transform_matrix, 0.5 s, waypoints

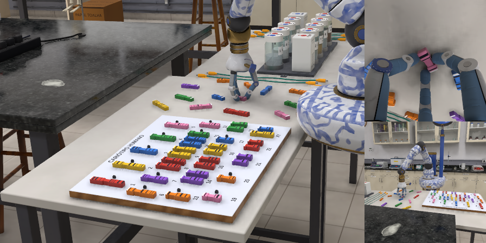R 472 -185 864, -1 -1 -100, 97 25 -1, 25, tips 0 -19 146, 18 11 146, -18 11 146. Base. Camera -128 1631 1506, 38 -85 -35, -92 -39 -5
matrix: -0.252 0.968 -0.005 0.472 0.968 0.252 -0.010 -0.185 -0.008 -0.008 -1.000 0.864; gripper: 0.025; thumb: 0.000 -0.019 0.146; index: 0.018 0.011 0.146; middle: -0.018 0.011 0.146
base: 0.000 0.000 0.000

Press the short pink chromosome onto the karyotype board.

matrix: -0.253 0.968 -0.005 0.472 0.968 0.253 -0.011 -0.185 -0.009 -0.007 -1.000 0.869; gripper: 0.003; thumb: 0.000 -0.014 0.145; index: 0.012 0.007 0.144; middle: -0.012 0.007 0.144
